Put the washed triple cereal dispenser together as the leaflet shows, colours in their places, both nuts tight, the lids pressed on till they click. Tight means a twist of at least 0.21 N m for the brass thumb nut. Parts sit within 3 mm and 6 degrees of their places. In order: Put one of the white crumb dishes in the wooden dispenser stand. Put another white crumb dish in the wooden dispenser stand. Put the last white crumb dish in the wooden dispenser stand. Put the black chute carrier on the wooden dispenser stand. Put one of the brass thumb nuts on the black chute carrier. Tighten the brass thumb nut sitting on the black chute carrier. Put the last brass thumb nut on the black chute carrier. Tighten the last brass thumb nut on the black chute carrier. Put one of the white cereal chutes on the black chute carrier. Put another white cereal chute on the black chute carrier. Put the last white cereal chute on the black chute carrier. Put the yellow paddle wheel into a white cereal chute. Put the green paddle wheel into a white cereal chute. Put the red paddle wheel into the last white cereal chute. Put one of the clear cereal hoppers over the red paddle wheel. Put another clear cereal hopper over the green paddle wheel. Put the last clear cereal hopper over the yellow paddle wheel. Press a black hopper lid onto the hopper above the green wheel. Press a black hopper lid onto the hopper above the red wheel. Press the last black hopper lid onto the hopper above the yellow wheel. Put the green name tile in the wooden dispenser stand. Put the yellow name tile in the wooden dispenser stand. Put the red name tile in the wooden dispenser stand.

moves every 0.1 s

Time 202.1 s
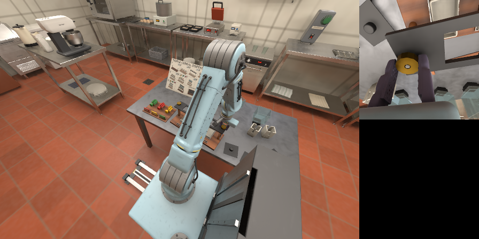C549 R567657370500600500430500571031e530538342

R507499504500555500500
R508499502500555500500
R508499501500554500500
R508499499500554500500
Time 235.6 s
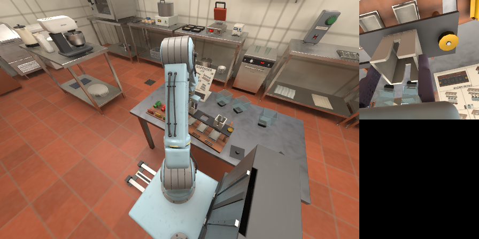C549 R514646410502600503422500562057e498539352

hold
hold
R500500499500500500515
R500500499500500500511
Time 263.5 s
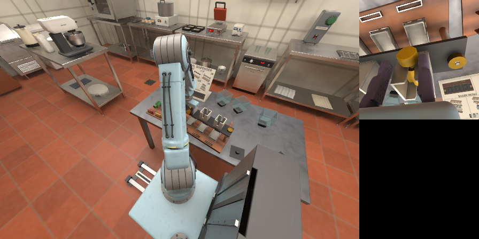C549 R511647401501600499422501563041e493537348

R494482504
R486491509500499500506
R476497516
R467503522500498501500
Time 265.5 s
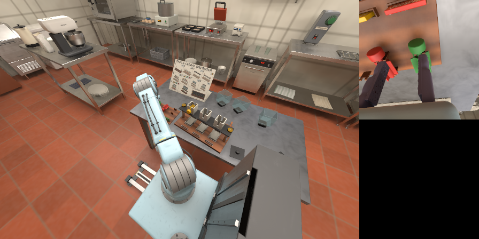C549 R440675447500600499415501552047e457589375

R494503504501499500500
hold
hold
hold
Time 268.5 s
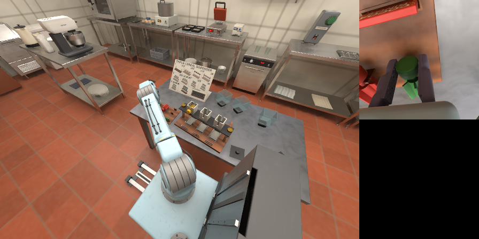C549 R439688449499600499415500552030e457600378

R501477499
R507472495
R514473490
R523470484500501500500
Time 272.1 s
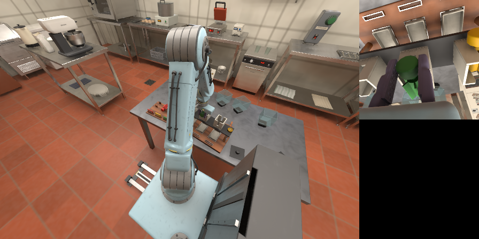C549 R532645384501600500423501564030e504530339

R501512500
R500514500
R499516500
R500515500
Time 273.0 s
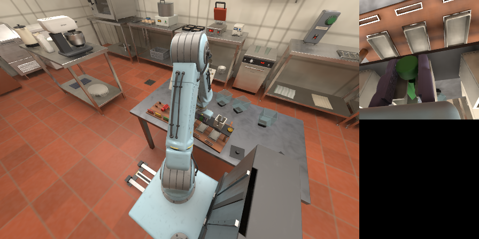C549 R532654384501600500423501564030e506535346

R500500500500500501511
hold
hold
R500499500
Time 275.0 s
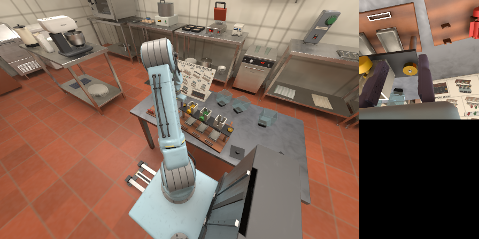C549 R489648414500600499418501557047e481543354

R463530527501498500500
R463531526500498500500
R463531526500498500500
R464531526501498500500
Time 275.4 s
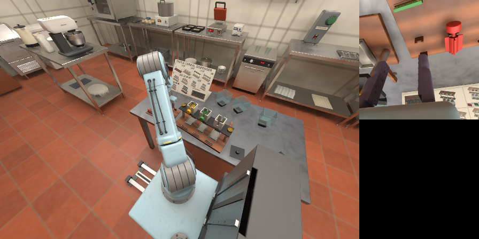C549 R473662425500600499416501555047e472557364

R465530525501497500500
R467528524
R473522520500499501500
R481515514500499501500
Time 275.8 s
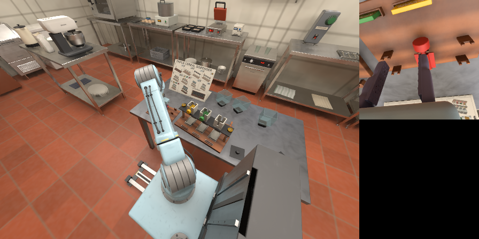C549 R459673435500600499415501552047e464572371

R491508507
hold
hold
hold
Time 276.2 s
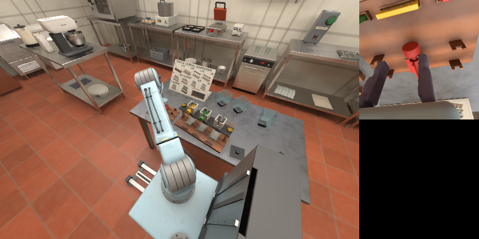C549 R456675437500600500414500552047e463575372

R502508504
R503515506
R502520505500499501500
R500517502
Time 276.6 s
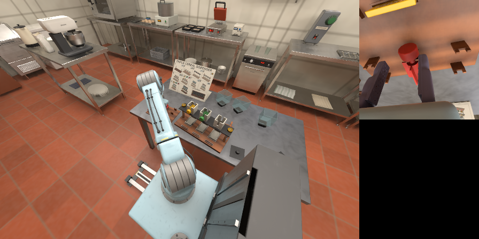C549 R457681439499600500414500551047e464579375

R501515500500500500500
R501512500
R502510499
R501508499
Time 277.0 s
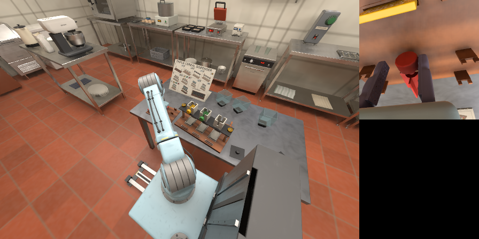C549 R458687438499600500414500551047e464583376

R501505499
R501502500
hold
R501500500500500500460
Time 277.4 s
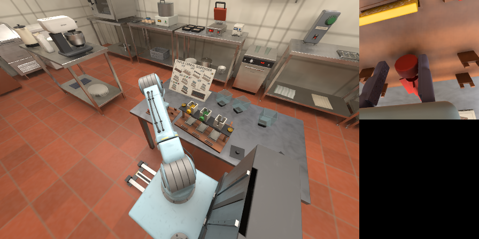C549 R458688438499600500414499551047e464584377

R500500500500500500460
R500500500500500500460
R500500500500500500460
hold
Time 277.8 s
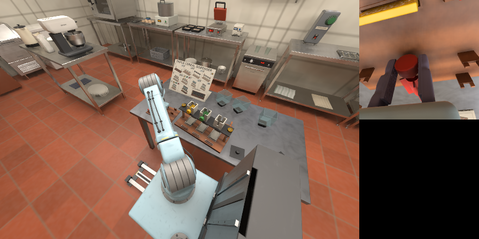C549 R458688438499600500414499551031e464584377

hold
R500500500
hold
hold
R500489500
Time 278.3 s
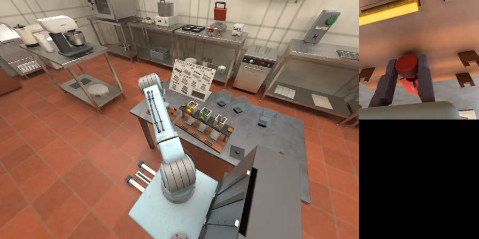C549 R458687438499600500414499551030e464584376

R501478499
R506472495
R513473490500501500500
R521469485
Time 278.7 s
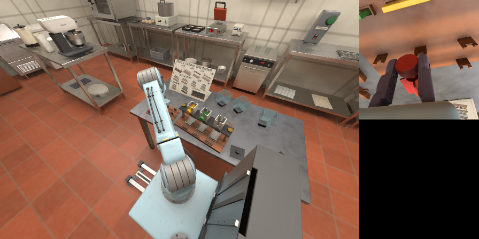C549 R462676435499600500414499552030e466574373

R527466480500501499500
R530465477499502499500
R531464476
R532464476500501500500
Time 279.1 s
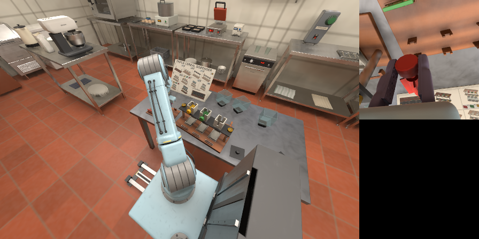C549 R475660426499600500416500554030e472558365

R532464476500501500500
R531465477499501500500
R532465477499502500500
R532466475
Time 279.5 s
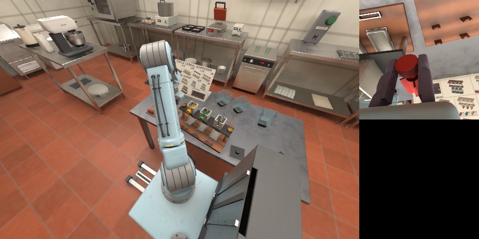C549 R488645416499600500417499555030e481543354

R533469475500501499500
R536474473500502499500
R539481471499502500500
R541489469499502500500
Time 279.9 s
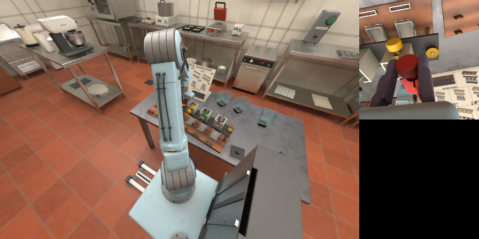C549 R505635404499600500418500557030e489533343

R541496469500502500500
R542499469500502500500
R543499468500502500500
R543499468500502499500
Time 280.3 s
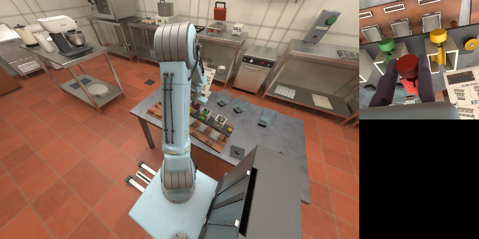C549 R523634390499600500420499560030e497528336

R542500468499502499500
R542500468499502500500
R542501469500502500500
R540504470500502500500
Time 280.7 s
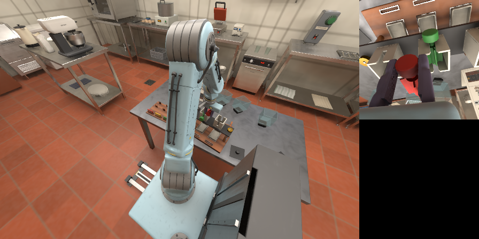C549 R541635376499600500422500562030e506526331

R537507472500502499500
R529507477
R520506484500501500500
R511504492
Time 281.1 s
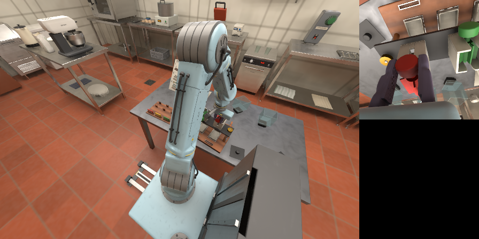C549 R553638368499600500423500564030e512526330

hold
hold
hold
R501504500500500499500
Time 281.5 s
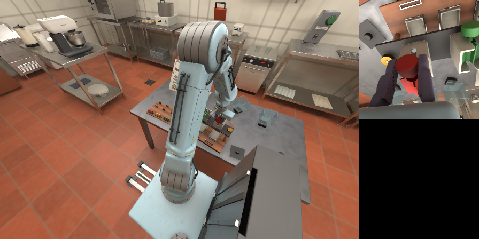C549 R553638368500600500423500564030e513526330

R502508500500499498500
R501509501
R500509501
R500510500
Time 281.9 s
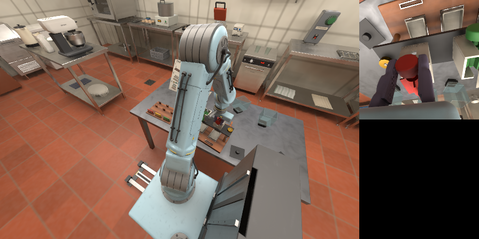C549 R554642368501600500422501563030e514528332

R500511500
R500511500
R500512500
R500514500
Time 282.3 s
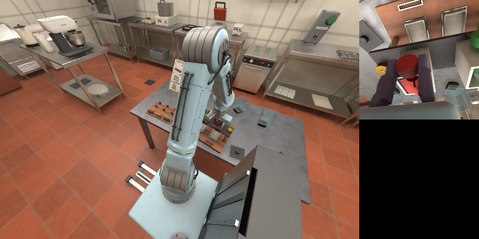C549 R554647368501600500422501563030e516530336

R500517500
R500516500
R500513500
R500507500
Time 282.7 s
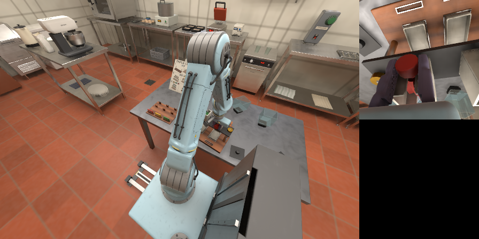C549 R554654368501600500422501563030e519533340

R500502500
hold
hold
R500500500500500500515
R500500500500500500511
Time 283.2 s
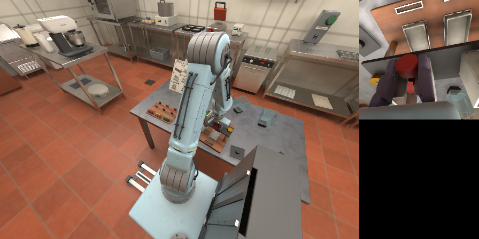C549 R554654368501600500422501563033e519533340

hold
hold
R500497500
R499491501
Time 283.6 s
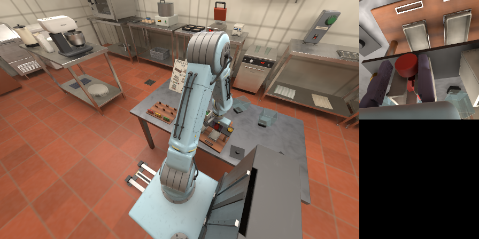C549 R553653368501600500422501563041e519533340

R499481501
R499472501e491486480
R501472503500497500479e493488481
R504480507499493501500
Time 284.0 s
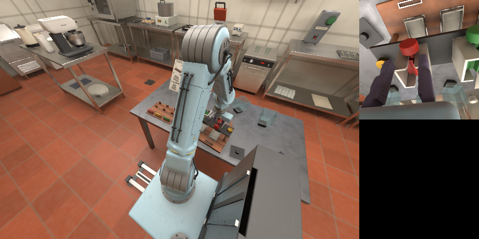C549 R554642369501600500420501561032e515528333

R508487514498487502500
R512489520496480502500
R515491525495474502500
R517494529495472502500
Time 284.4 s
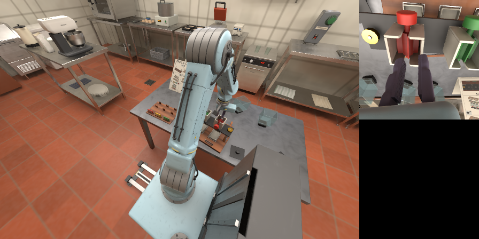C549 R559637378499600494405501532020e518530336

R518498529495471502500
R518502529495471501500
R518505529495471500500
R518507530494471499500
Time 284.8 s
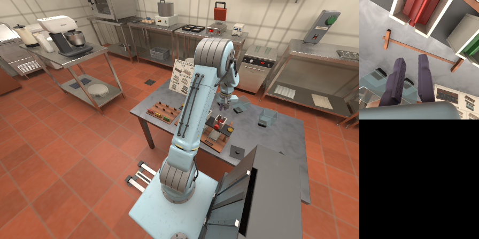C549 R567638391502599486401501488020e524538345

R518508529494472499500
R518509529495472499500
R519509530495471498500
R518509530496471497500
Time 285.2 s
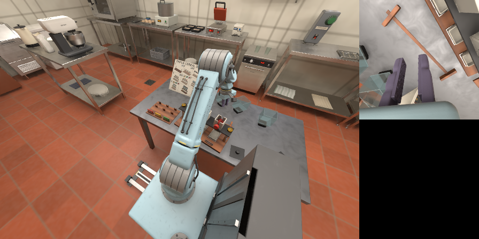C549 R575642404512597481415500447020e529549355

R519509530496471496500
R520509531496471496500
R519509531497471496500
R518508531497471495500
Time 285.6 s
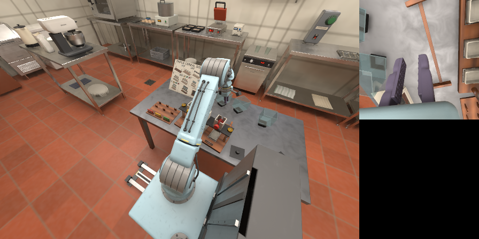C549 R583646417525595483445500416020e533559362

R519508532498471495500
R519509533498471494500
R519508531499471494500
R518508533499470494500
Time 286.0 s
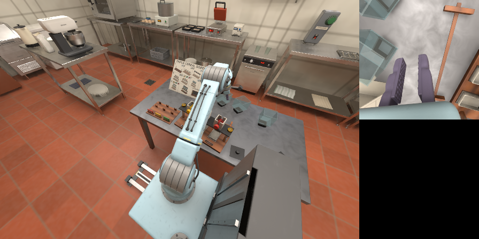C549 R591650431538592495486500401020e536569367

R519508532500471494500
R519509533501471494500
R518508533501471495500
R517508533502471495500
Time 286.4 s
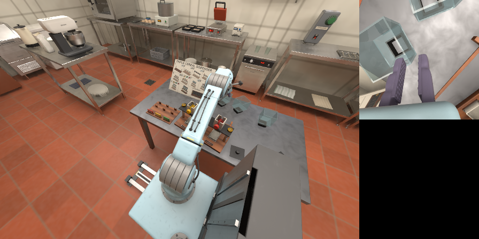C549 R599654445544589513529499404020e541579370

R515507528502475495500
R511505521502481496500
R506503514502489498500
R503501506502495500500
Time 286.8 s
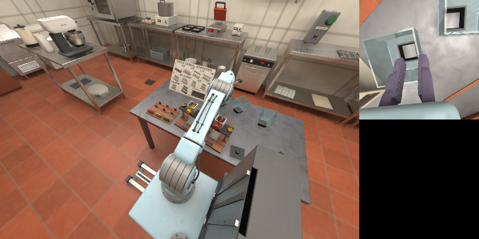C549 R603655454543587525551499414020e546587370

hold
R500500499500500500500
hold
R497501498
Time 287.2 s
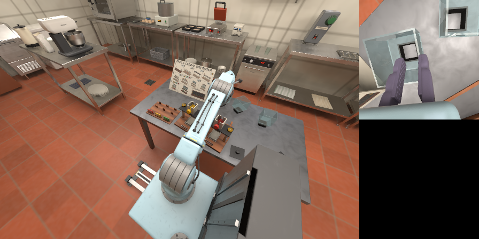C549 R603656453543587526552500415020e547587370

R493505494
R492509493501500501500
R495514496
R498516499
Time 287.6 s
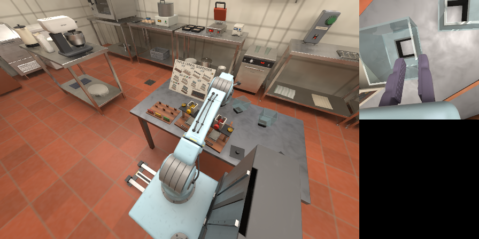C549 R600660451542587526552501414020e546584370

R498514501
R499511501
R500509501
R500507501
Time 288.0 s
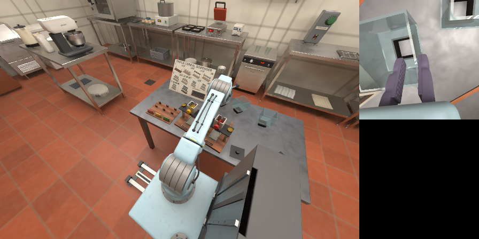C549 R600665452542587526552501414020e546587371

hold
hold
R500500500500500500480
hold
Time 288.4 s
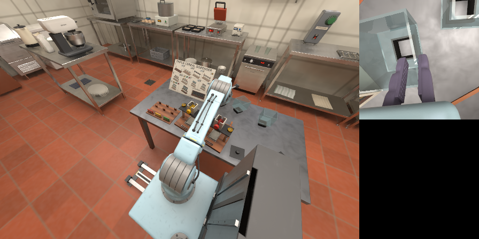C549 R600665452542587526552501414011e546587371

hold
hold
hold
hold
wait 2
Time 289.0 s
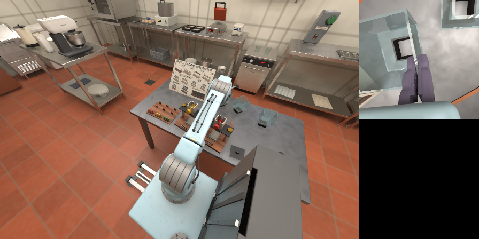C549 R600665452542587526552501414002e546587371

R499492498499502501500
R497485494499506502500
R493481489499512504500
R490482484498518506500
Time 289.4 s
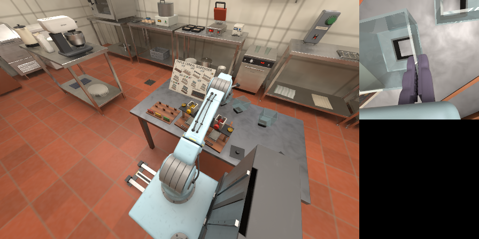C549 R598661449541589521544501410002e545584370

R488481480497524508500
R485479477497527509500
R485478476498527510500
R484478476500527511500
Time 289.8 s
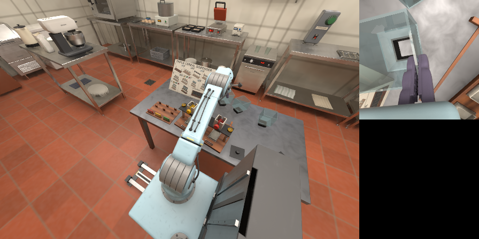C549 R593652440534594503508500400002e541576369

R484478476501528510500
R484478477502528510500
R484478478503528510500
R485479478503528510500
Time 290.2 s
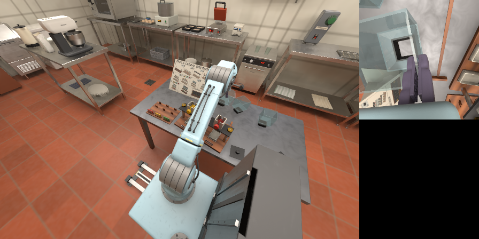C549 R586643430518598495466501406002e540566364

R485478478504528510500
R485477478505528509500
R485477477505528506500
R484477477503529502500
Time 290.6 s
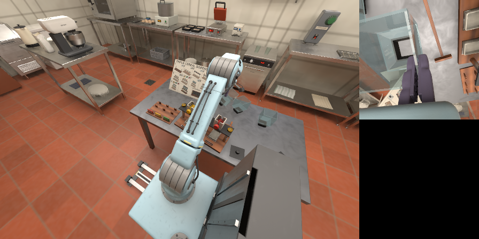C549 R579633420504600497431500428002e538554356

R485477477499529499500
R486477477494528497500
R487477477491527496500e481485493
R486477476490528496500
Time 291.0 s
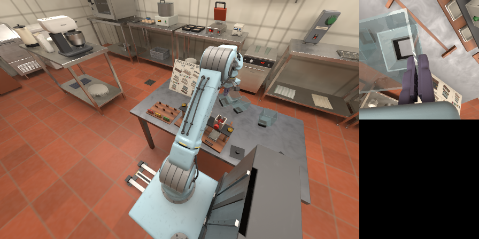C549 R573624410504599488407500463002e529545351

R486477476490528497500
R485478477490527498500
R486478477490527499500
R485478476489527500500
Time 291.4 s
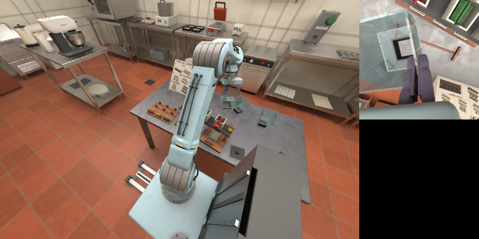C549 R567614399499596473400500504002e523541349

R484482476489527502500
R484488477489527503500
R485496478490527503500
R485503480491525504500
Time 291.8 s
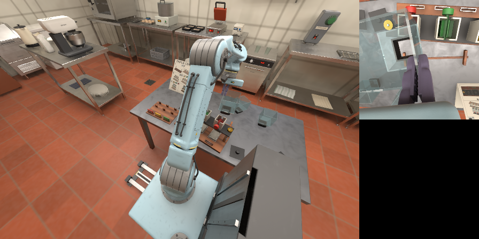C549 R560609389482591462410501543002e521539347

R487505484493520504500
R492504489495514503500
R496503494497508501500
hold
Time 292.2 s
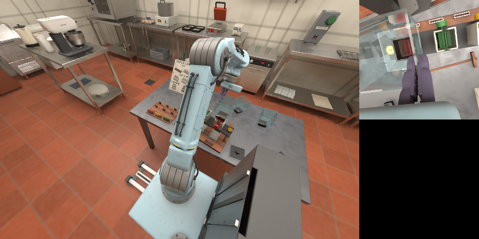C549 R556611384470587461422501563002e521538346

hold
hold
R501504500499499501500
R502509500499498502500
